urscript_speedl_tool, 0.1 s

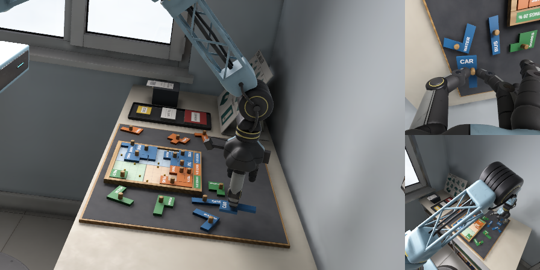R 182 616 1070, 2 100 7, 22 -7 97, 9, tips 0 -16 176, 30 108 170, 0 16 178, -30 110 168. Base. Camera 706, 6 39 92, 99 -15 0

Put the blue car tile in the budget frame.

speedl(in_tool([0.159, 0.069, 0.013, 0.00, -0.08, 1.59]), a=5)
rq_move(255)
set_thumb([0.000, 0.000, 0.000])
set_index([0.000, 0.000, 0.000])
set_middle([0.000, 0.000, 0.000])
set_ring([0.000, -0.009, 0.011])
set_base([0.000, 0.000, 0.00])
